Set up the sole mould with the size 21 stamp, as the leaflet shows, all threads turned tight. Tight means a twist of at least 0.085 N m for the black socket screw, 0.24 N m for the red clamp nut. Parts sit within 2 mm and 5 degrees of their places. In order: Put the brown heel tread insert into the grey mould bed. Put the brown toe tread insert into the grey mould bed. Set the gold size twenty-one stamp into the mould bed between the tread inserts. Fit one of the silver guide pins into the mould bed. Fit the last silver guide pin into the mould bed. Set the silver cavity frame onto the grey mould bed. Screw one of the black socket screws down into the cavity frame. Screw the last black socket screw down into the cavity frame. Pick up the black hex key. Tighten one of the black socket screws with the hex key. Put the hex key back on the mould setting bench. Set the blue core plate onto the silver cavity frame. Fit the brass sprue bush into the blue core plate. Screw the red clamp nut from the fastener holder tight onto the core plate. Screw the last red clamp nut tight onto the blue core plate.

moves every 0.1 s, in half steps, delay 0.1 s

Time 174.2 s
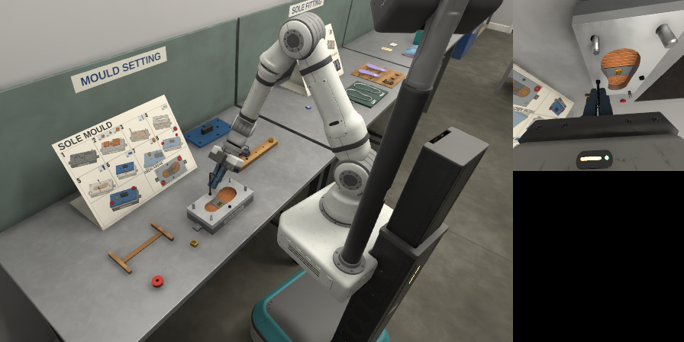C540 R476702465458576450576500436005e534573473

hold
R500504500500500500500
hold
hold
R500502500501506498500
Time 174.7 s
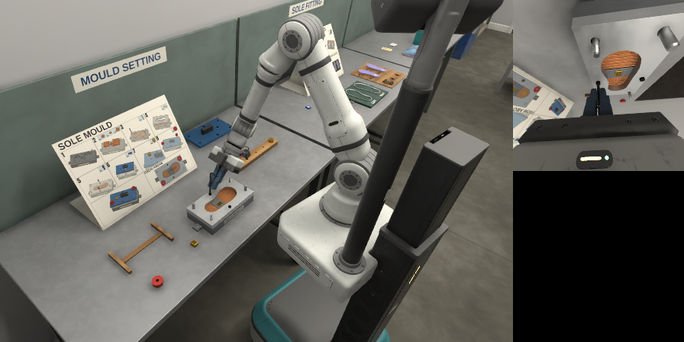C540 R476702465458575450577500436005e533574473

R500502500501514498500
R499502497502522501500
R501502498502526501500
R500502500500526500500
R500502500501522498500
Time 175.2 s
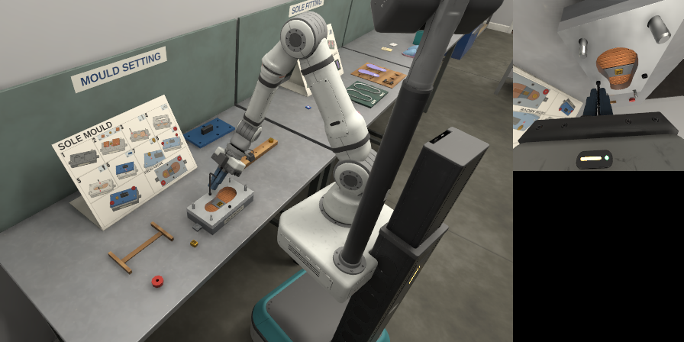C540 R476702465448575460562500421005e535572471

R500502500501512498500
hold
hold
R499502502500492500500
R498502499500482500500
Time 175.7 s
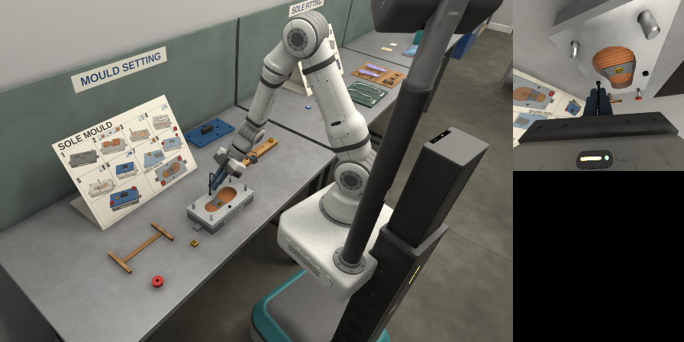C540 R476702465448576460561500421005e536571470

R498500499500476500500
R498500499500472500500
R498500499500470500500
R499502502501470498500
R501500503503470499500
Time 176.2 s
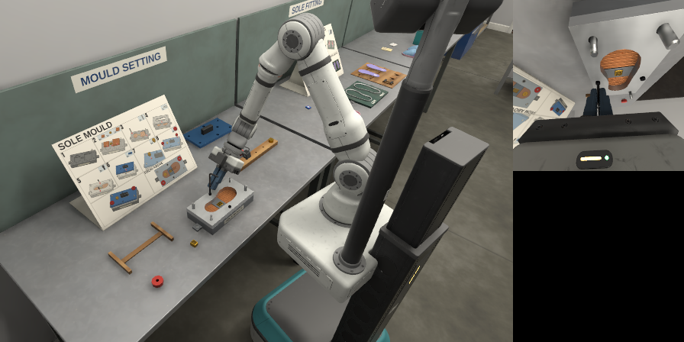C540 R476702465460576448579499438004e533574473

R501500503502470501500
R500500500499474502500
R500500500500480500500
R500500500500488500500
hold
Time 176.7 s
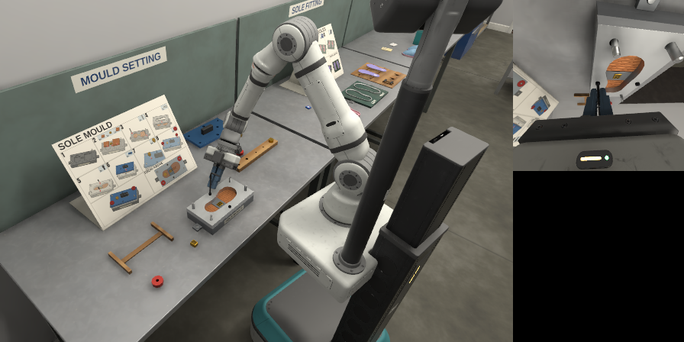C540 R476702465471576441590500456005e530576475

hold
R501498498500504500500
R501496498500508500500
R501496498500520500500
R499498497500532500500
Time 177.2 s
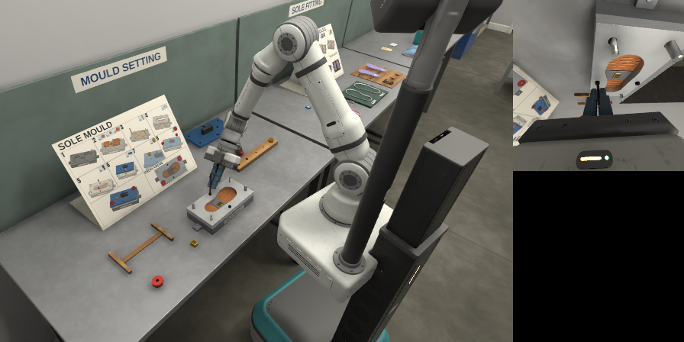C540 R476702465467576443586500450005e532575474

R501498498500530500500
R500498500500522500500
R500502500500512500500
R500504500500506500500
R500504500500510500500
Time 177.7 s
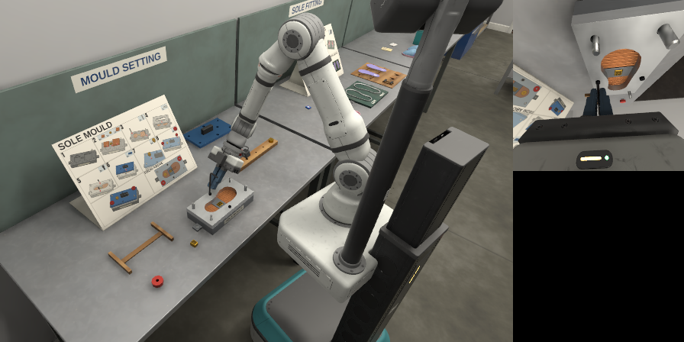C540 R476702465458576450576500435005e534573473

R500502500500516500500
R500502500501522498500
R501502498501524498500
R501502498500522500500
R500502500500518500500
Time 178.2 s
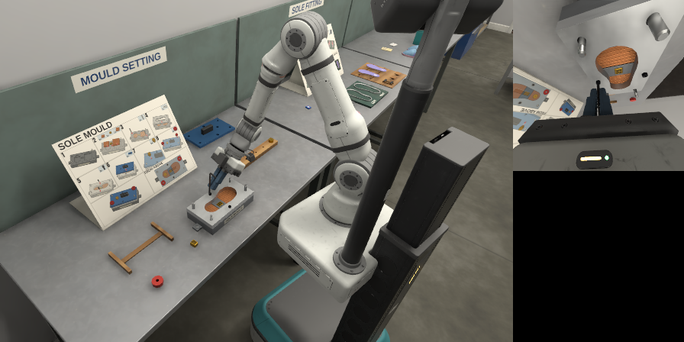C540 R476702464449576459563500422005e535572470

R500502500500512500500
hold
R500502500501500498500
hold
hold
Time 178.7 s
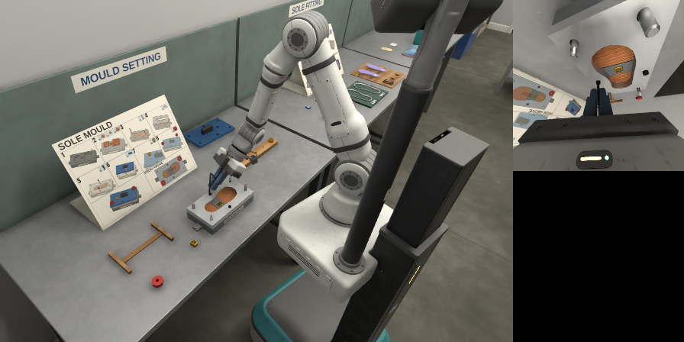C540 R476702464447576462559500419005e536571470

R500502500500490500500
R500502500500482500500
R498502499500476500500
R498502499500472500500
R498502499501470498500
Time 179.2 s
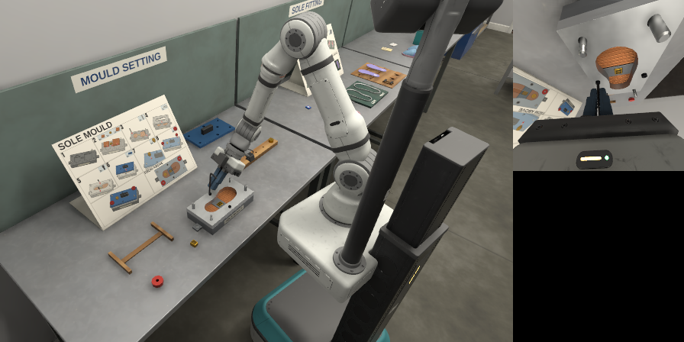C540 R476702464455575452573500432005e534573472

R499502502503468499500
R499502502502468501500
R501502503500470500500
R502502501500474500500
R500502500500478500500
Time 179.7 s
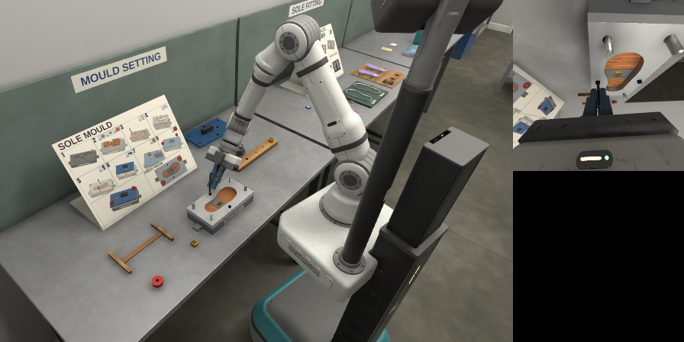C540 R476702465468575443587500451004e531576475

R500502500501486498500
hold
hold
hold
R500500500500504500500
R500498500500508500500
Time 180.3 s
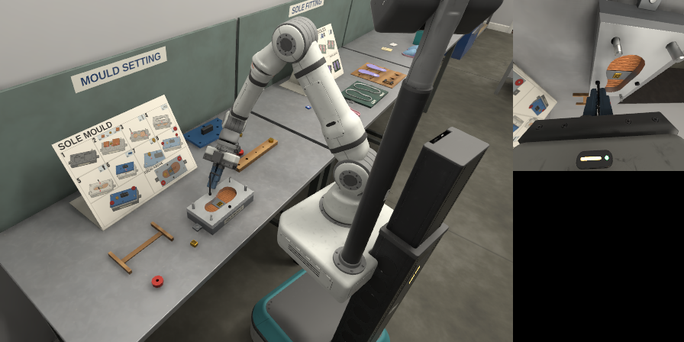C540 R475702465471576441590500456004e530576475

R502496501502520501500
R502498501500532500500
R504498501500530500500
R501500503500522500500
R501502503
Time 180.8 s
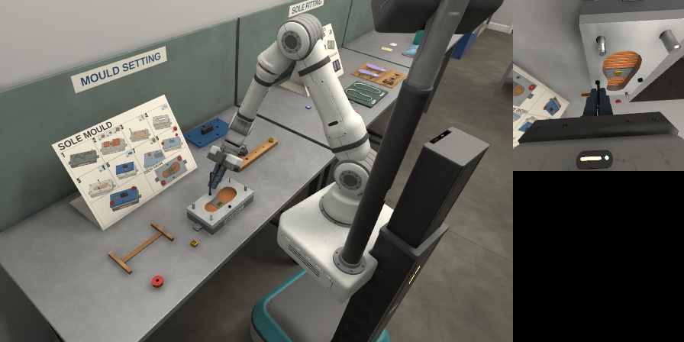C540 R476702465460576449579500438004e534573473

R500504500500506500500
R500504500500510500500
R501502498500518500500
R500500500500522500500
R500500500500524500500
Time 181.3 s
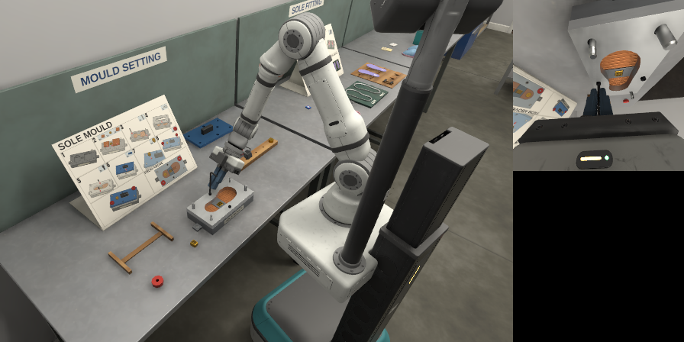C540 R476702465454576454570500429004e535572472

R500500500500522500500
R500500500500518500500
R500500500500510500500
hold
hold
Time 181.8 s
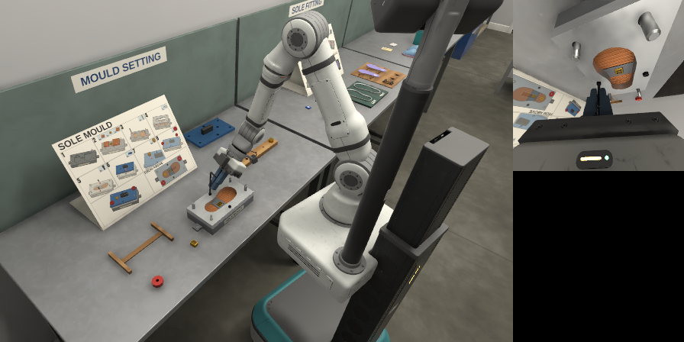C540 R476702465447576462559500419004e536571470

R500502500500496500500
R500502500500490500500
R500504500500488500500
R499504502500490500500
R500506500501494498500
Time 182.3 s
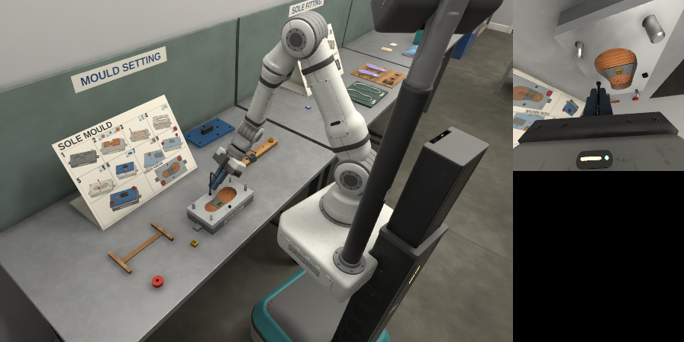C540 R476703465450575458564500423004e535572472

hold
hold
R500506500503500499517
hold
hold
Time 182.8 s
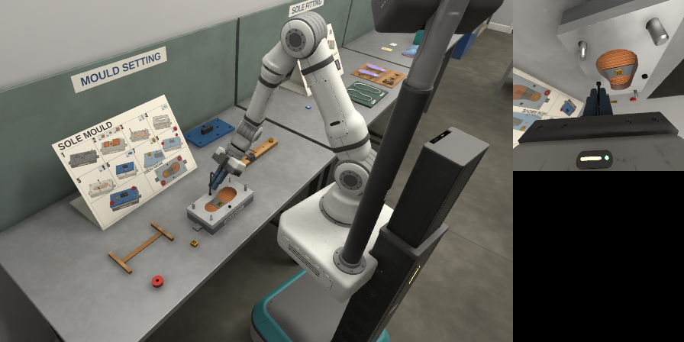C540 R476703465451576457565500424009e535572472

hold
R500498500500500500500
hold
hold
R505492504
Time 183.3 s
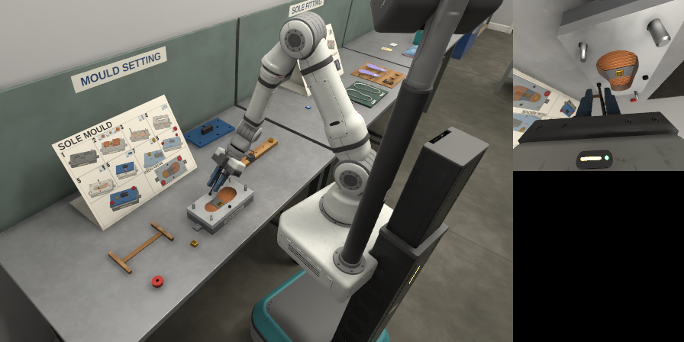C540 R476703465451576457565500424021e535572472

R510484508
R514476509502498501500
R514470507501496503500
R522466498506488502500
R536464488510478502500
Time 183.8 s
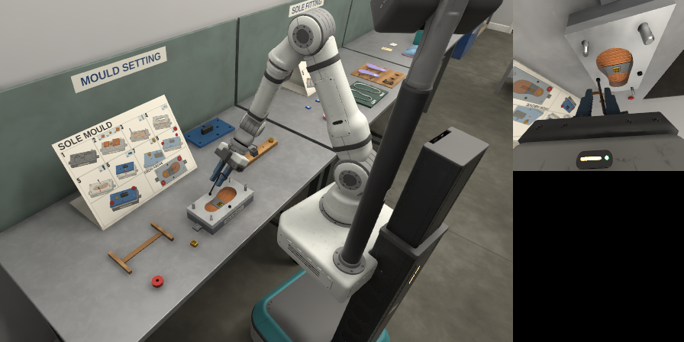C540 R480697467452576457569502427021e541568470

R557464479513472500500
R576466473514468497500
R593466468517462494500
R601468465521454495500
R589470467525446496500
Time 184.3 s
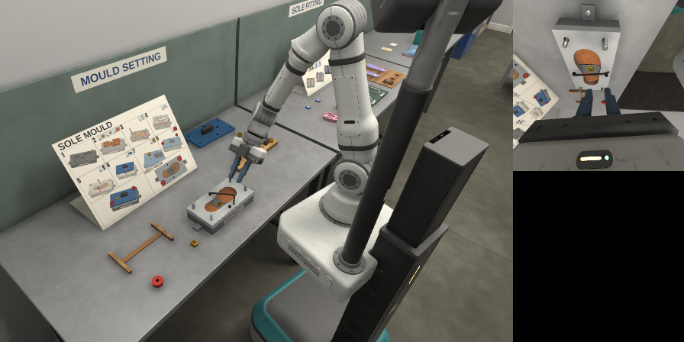C540 R500687459468584456588510454021e559559458

R563472474529440496500
R523474483531438497500
R488476491532436499500
R453480500532436501500
R430484504531438503500
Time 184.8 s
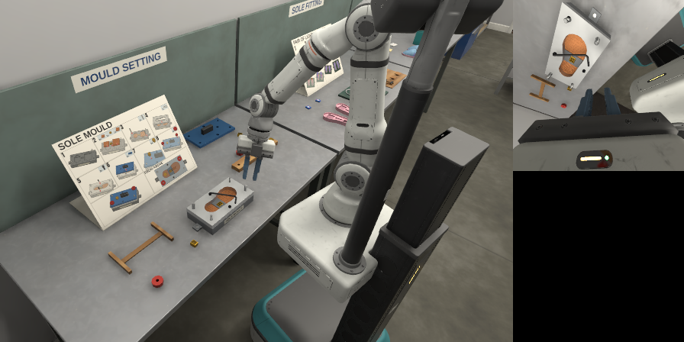C540 R502680456492596472597514518021e567556449

R416488509531442503500
R410488512533444502500
R417492510532450501500
R433498507527460502500
R460506504519472501500
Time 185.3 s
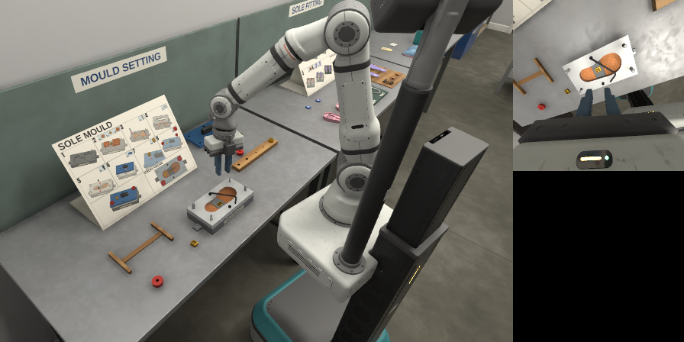C540 R482678458499600495580504559021e553559447

R482510502511484498500
R495508502505492498500
hold
hold
hold
hold
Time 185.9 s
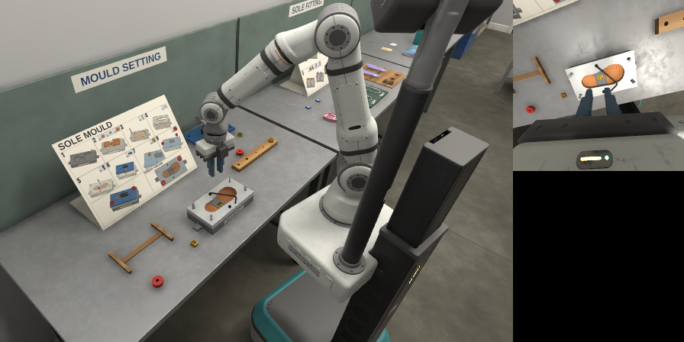C540 R480680459500600500575500566021e550560447

hold
hold
R497510501502502505500
R497518503505502510500
R499524504505500510500
R499524504504500508500
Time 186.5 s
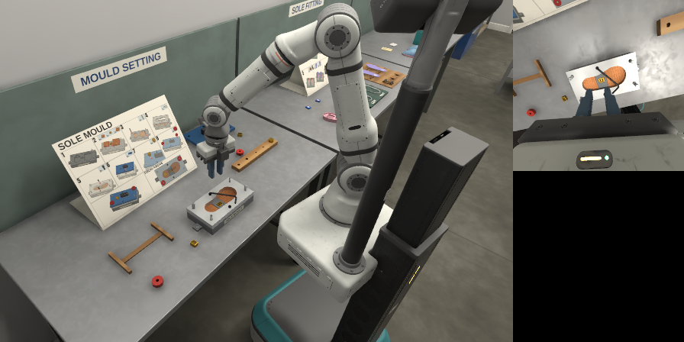C540 R480683459494600503576502565021e549560447

R497522501
R498516499
R500508500
hold
hold
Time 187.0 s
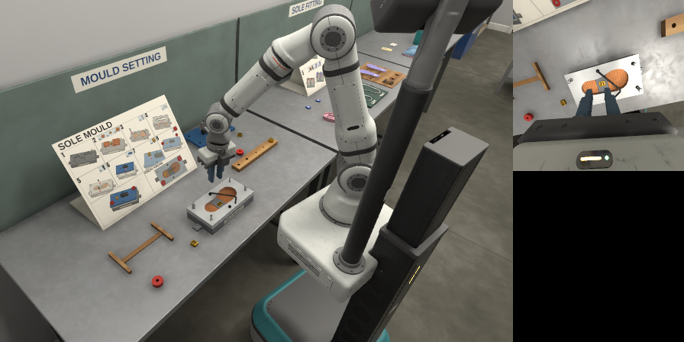C540 R479687459493600503576503565021e547561447

R500500500502500501478
hold
R500500500500500500500
hold
hold
